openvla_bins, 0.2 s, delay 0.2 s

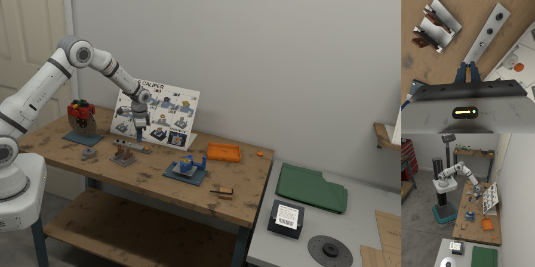R -289 26 1550, -10 88 47, -29 -48 83, 10. Base. Camera 852, 10 -88 -47

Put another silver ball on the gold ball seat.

159 132 105 128 128 128 1 128 128 128
